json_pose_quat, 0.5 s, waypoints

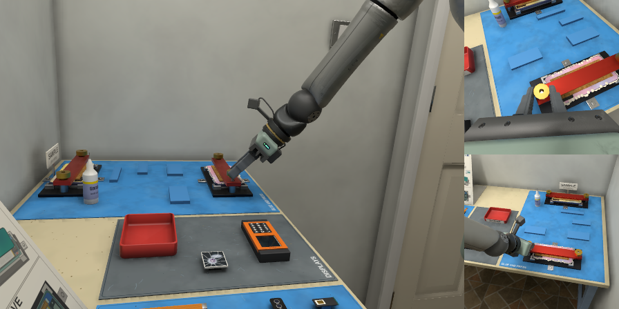R 530 -361 63, 63 -23 -74, -34 -94 0, 29. Base. Camera 729 413 299, -23 -94 -24, -97 22 6
{"arm": {"position": [0.530, -0.361, 0.063], "rotation": [0.062, 0.920, -0.162, 0.352], "gripper": 0.029}, "base": [0.000, 0.000, 0.000]}

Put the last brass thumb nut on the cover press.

{"arm": {"position": [0.530, -0.361, 0.059], "gripper": 0.040}}
